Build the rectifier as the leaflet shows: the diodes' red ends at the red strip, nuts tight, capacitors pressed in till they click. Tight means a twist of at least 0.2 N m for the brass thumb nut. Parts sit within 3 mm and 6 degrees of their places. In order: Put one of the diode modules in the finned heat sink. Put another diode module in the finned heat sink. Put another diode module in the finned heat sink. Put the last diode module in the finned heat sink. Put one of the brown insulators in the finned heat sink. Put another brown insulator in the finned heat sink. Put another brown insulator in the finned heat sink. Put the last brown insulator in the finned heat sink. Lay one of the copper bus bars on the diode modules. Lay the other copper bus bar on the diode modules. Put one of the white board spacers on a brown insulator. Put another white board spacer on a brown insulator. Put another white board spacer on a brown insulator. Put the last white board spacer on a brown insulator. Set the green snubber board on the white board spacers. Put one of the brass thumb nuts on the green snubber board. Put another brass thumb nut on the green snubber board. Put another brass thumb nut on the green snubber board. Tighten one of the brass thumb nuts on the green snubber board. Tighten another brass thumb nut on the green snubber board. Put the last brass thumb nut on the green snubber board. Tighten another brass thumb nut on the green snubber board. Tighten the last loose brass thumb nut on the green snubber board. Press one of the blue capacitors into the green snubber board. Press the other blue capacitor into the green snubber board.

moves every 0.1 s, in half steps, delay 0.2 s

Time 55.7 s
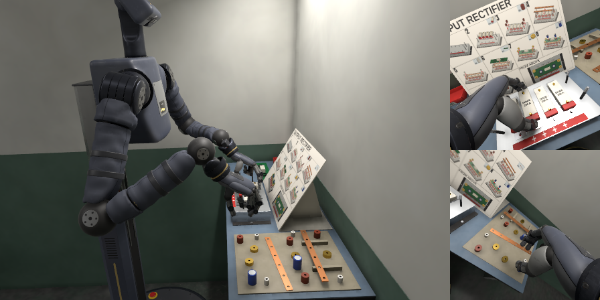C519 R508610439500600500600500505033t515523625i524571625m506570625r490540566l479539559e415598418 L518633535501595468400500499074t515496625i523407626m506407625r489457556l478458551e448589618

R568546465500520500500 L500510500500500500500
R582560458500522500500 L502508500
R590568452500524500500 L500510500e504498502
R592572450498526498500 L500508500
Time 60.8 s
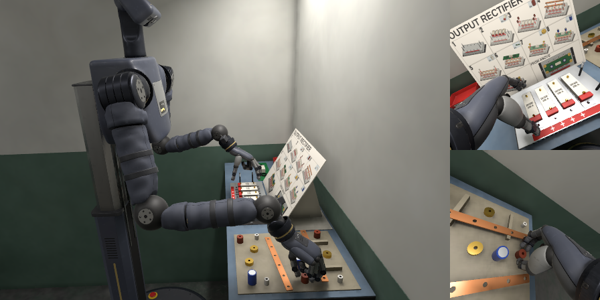C519 R548648418500600500594500467022t515529624i524568626m506565625r490540566l479539559e445602430 L517631549501596474400501499094t515508624i524399625m506399625r490460566l478461559e420604592

R500500500t500499500i500494500m500500499 L547510622514500501500
R502498498t500505498i499497499m500498499 L553510618514500501500
R502492500t501512496i499496498m500496498r500500497l500501498 L555510619514500501500
R500480502l501500497 L557510619514498499500
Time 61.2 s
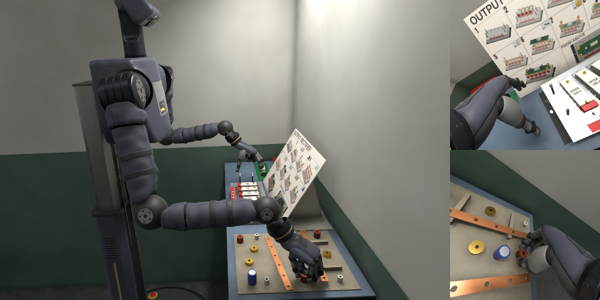C519 R548648418500600500594500467016t515530625i524561626m506561625r490540566l479539559e445602430 L526634581500599485400500500094t515508624i524399625m506399625r490460566l478461559e426596612

R498464506t501510497r500500497l501500497 L557514617514498499500
R495440524r500500497l501500498 L549520604512500501500
R492422548i499494498m500495498r500500497l500500498 L540526586510500500500
R486430583500498502500t501510497r500500497l500500498 L526528553508500498500
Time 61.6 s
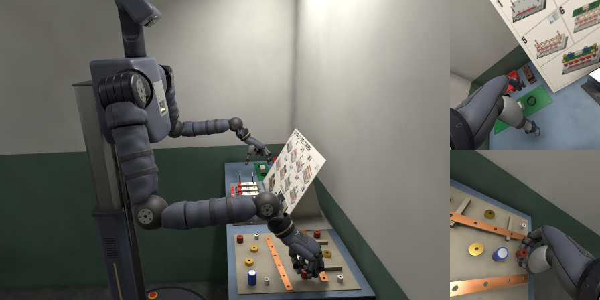C519 R548644419500600500594500467014t515533624i524563625m506561625r490540563l479539557e445602429 L537636604500600494400500499094t515508624i524399625m506399625r490460566l478461559e433591618

R481450611500496502500t501511497m500494498r500500497l500500498 L511524525
R478470627500494500500t501513496i499493498l500501498e498510534 L504516508
R476482631500490500500r500501498l500501498e499504520 L500510502
R476486629500486500500e508500510 L500504498
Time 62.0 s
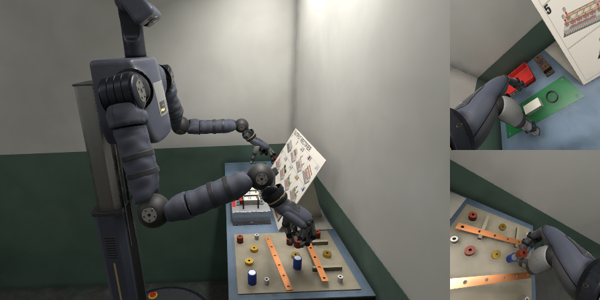C519 R545630436500600500595500468014t515533624i524562625m506560625r490540560l479539554e445604436 L543642617500600500400500500094t515508624i524399625m506399625r490460566l478461560e439589621

R478488631500482500500m500494497r500501498l500501499e518498505
R478488631502476502500e526496509
R478488631502472502500e536492508
R478486633502470500500r499502499l500501499e548486502
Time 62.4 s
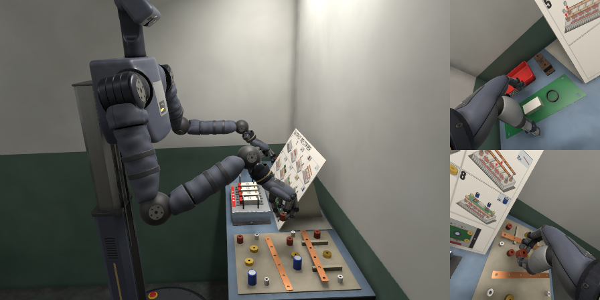C519 R540626465501600499598499478013t515533624i524562625m506560625r490541557l479541552e446604439 L543643618500600500400500499094t515508624i524399625m506399625r490460566l478461560e439589620

R478486631500470500500e558482505
R476488631502468502500e563480515
R478488631502466502500e561480529 L500500500
R478488631502466500500e550484550
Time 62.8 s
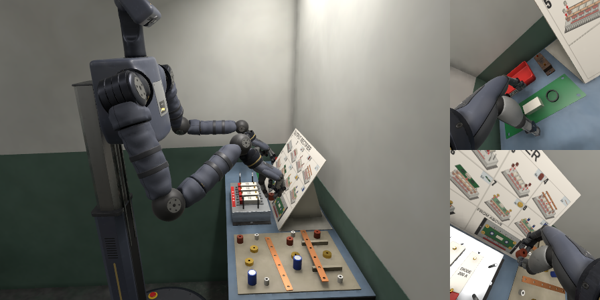C519 R534623498500600499600500503013t515533624i524562625m507560625r490542556l478542551e460601442 L543643618500600500400500499094t515508624i524399625m506399625r490460566l478461560e439589620

R478486633502466500500
R476486633502468500500
R476486629502468500500e539476572
R479490617500470500500e558460549
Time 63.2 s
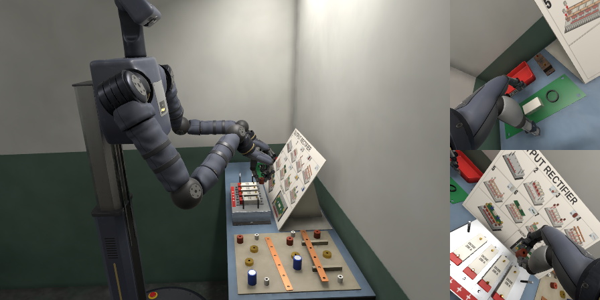C519 R529620528500600499596500528013t515533624i524562625m507560625r490543556l478542551e469597456 L543643618500600500400500499094t515508624i524399625m506399625r490460566l478461560e439589620

R486494597500474500500e565452535
R491500566502482500500e551460520
R494504536502490500500e534470508
R495504516e520480501
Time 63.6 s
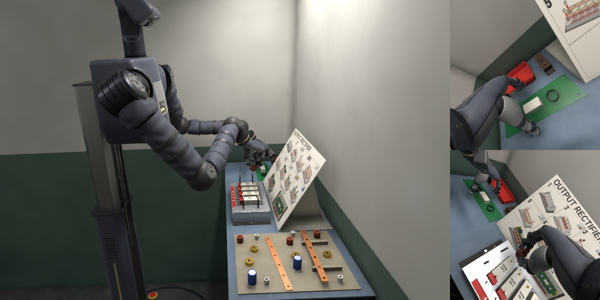C519 R525619550500600499589500546013t515533624i524562625m507560625r490543556l478542551e479590464 L543643618500600500400500499094t515508624i524399625m506399625r490460566l478461560e439589620

R498502508e514488499
Re508494496
hold
hold
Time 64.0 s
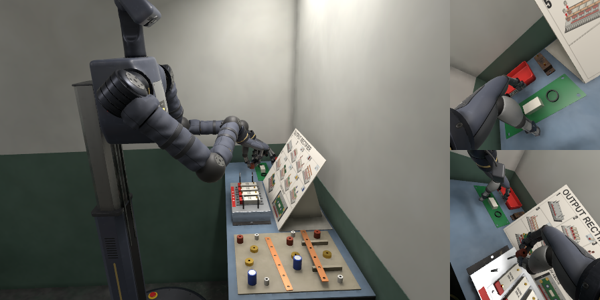C519 R524619556500600499586500550013t515533624i524562625m507560625r490543556l478542551e484585466 L543643618500600500400500499094t515508624i524399625m506399625r490460566l478461560e439589620

hold
R500510498500498498500
R500520498500498496500t502513496m499493497e502498490
R500522498500500496500e508494490
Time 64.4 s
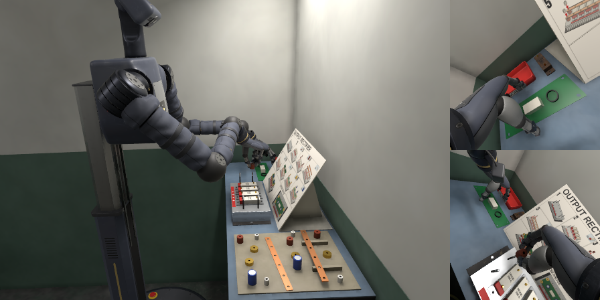C519 R524620556500600500586500551013t515533624i524562625m507560625r490543556l478542551e485585465 L543643618500600500400500499094t515508624i524399625m506399625r490460566l478461560e439589620

R500518498e508492492
R500514500e508492494
R500510500e508492496
Re506496496
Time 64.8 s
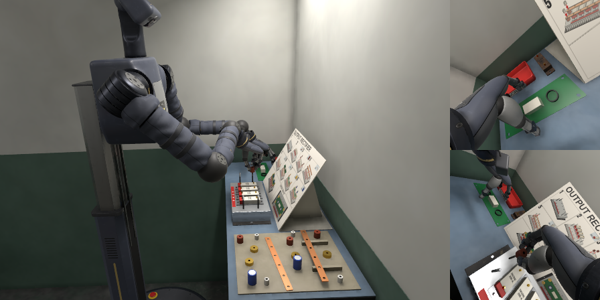C519 R525624555503600500586498551013t516533624i524562625m506559624r490543556l478542551e486584464 L543643618500600500400500499094t515508624i524399625m506399625r490460566l478461560e439589620

hold
R500500498
hold
R500502500
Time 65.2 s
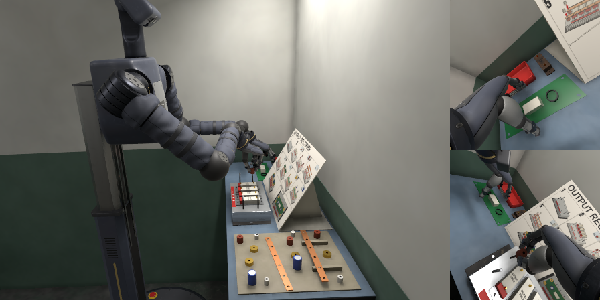C519 R525625555503600500586498551013t516533624i524562625m506559624r490543556l478542551e487583463 L543643618500600500400500499094t515508624i524399625m506399625r490460566l478461560e439589620

R498516500e506494498
R498530500e512486497
R500542500e512486497
R500548500e508490500
R500542500e500500502
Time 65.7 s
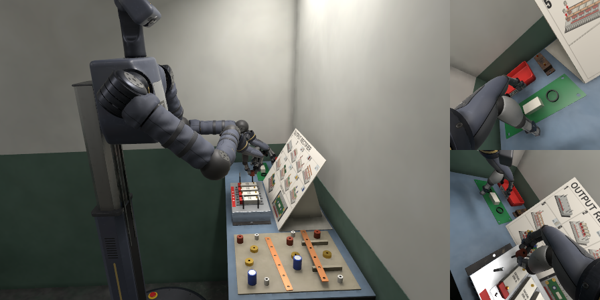C519 R524629555503600499586498551013t516533624i524562625m506559624r490543556l478542551e488582463 L543643618500600500400500499094t515508624i524399625m506399625r490460566l478461560e439589620

R500530500t500513497m500494498e496506504
R498516500
hold
R500502498
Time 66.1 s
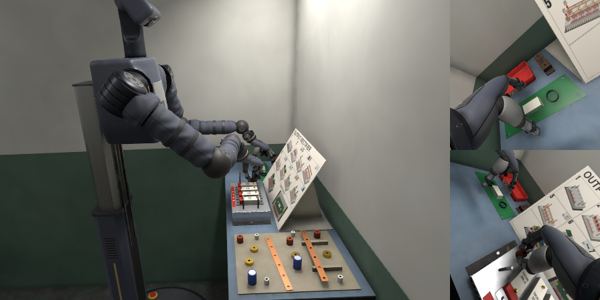C519 R525638555503600499586498551013t516533624i524562625m506559625r490543556l478542551e489581463 L543643618500600500400500499094t515508624i524399625m506399625r490460566l478461560e439589620

hold
Rt500510497i499495499m500495498
R500500498t500503499i500498499m500498499
Rt500499500i500501500m500501500
R500500500t500498500i500502500m500502500
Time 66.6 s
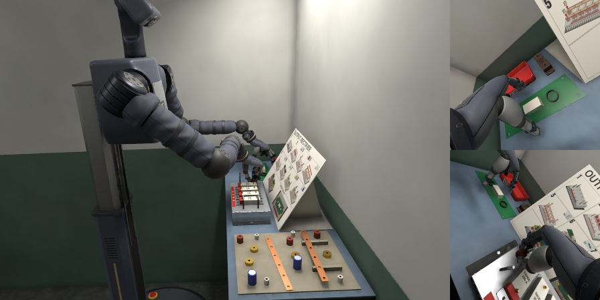C519 R525638555503600500586498551013t516533624i524563626m506560625r490543556l478542551e489581463 L543643618500600500400500499094t515508624i524399625m506399625r490460566l478461560e439589620

Rt500497500i500503500m500503500
Rt500496500i500504500m500504500
R500496500t500493500i500507500m500509500r500500503l500498504
R500482500t499494500i499505500r500499504l500499503
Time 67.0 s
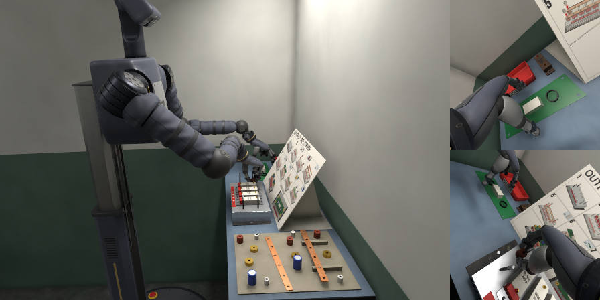C519 R525638555503600500586498551021t516529625i524566625m506563625r490543556l478542551e489581463 L543643618500600500400500499094t515508624i524399625m506399625r490460566l478461560e439589620

R500464498r500498507l501498506
R500438496r500499504l501500503
R499416488r500501503l500500503
R490412458r500500502l500500502e524472457
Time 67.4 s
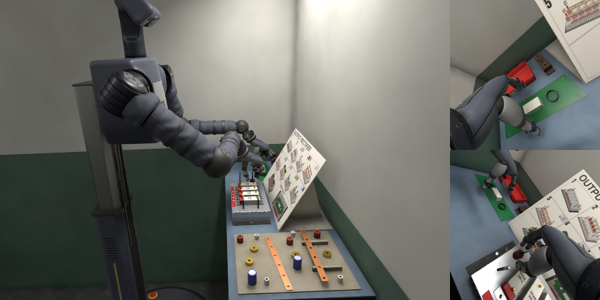C519 R524633555502600500586498551032t515523625i524571625m506571625r490541562l478540556e490581462 L543643618500600500400500499094t515508624i524399625m506399625r490460566l478461560e439589620

R485422423r500500502e519474425
R479452395e502486400
R475482379500500502500r500499501l501500501e485494383
R474500375r500499501e472494377
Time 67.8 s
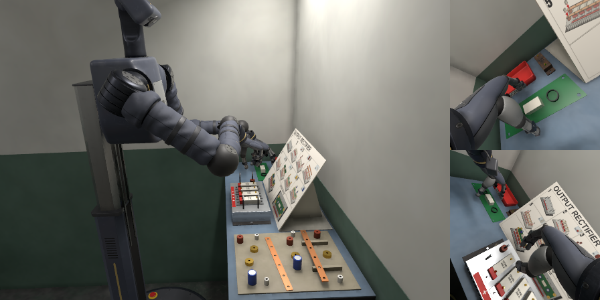C519 R522615544503600500586497551033t515523625i523571625m506571625r490541564l478540558e494575452 L543643618500600500400500499094t515508624i524399625m506399625r490460566l478461560e439589620

R472506375500500504500l500499501e462490376
R472508375r500500501l500499501e449484378
R474508375e439474379
R474508375e431462383
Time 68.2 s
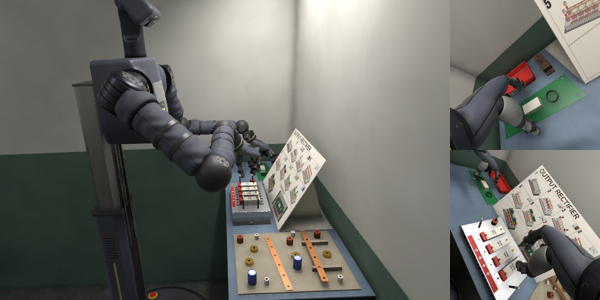C519 R516615512502600500586498551033t515523625i523571625m506571625r490540566l478539560e485573419 L543643618500600500400500499094t515508624i524399625m506399625r490460566l478461560e439589620

R474510375500500502500e423452386
R474516377
R475526383
R479552397500500502500
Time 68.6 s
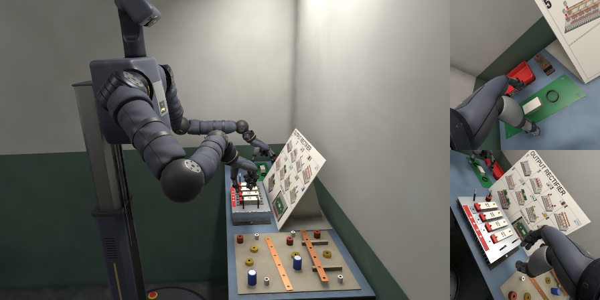C519 R510617485501600500586499551033t515523625i523571625m506571625r490540566l478539560e468563393 L543643618500600500400500499094t515508624i524399625m506399625r490460566l478461560e439589620

R482578417
R488588445
R495584470
R499562488
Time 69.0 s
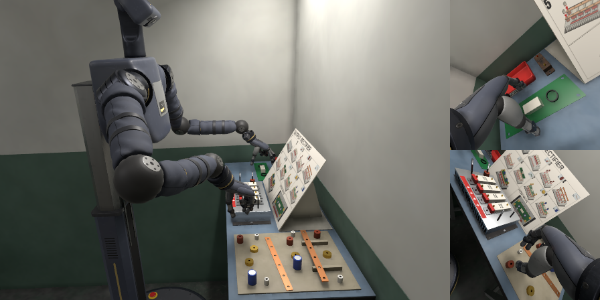C519 R506629467500600500586499551033t515523625i523571625m506571625r490540566l478539560e455557384 L543643618500600500400500499094t515508624i524399625m506399625r490460566l478461560e439589620

R498538498
R498520500
R500508500
hold
